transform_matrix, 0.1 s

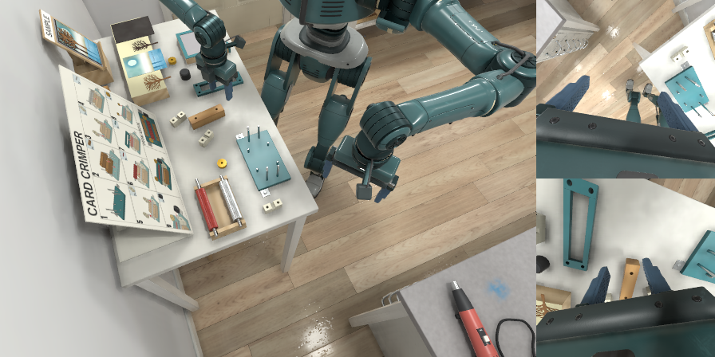R 333 -163 78, 0 1 -100, 14 99 1, 53. L 498 299 203, 0 0 -100, 0 -100 0, 110. Base. Camera 860 286 832, -40 -22 -89, -49 87 1
right matrix: -0.991 0.135 -0.004 0.333 0.135 0.991 0.009 -0.163 0.005 0.009 -1.000 0.078; gripper: 0.053
left matrix: 1.000 0.000 0.003 0.498 0.000 -1.000 -0.001 0.299 0.003 0.001 -1.000 0.203; gripper: 0.110
base: 0.000 0.000 0.000

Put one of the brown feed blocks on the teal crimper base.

right matrix: -0.983 0.183 -0.003 0.342 0.183 0.983 0.009 -0.166 0.005 0.009 -1.000 0.088
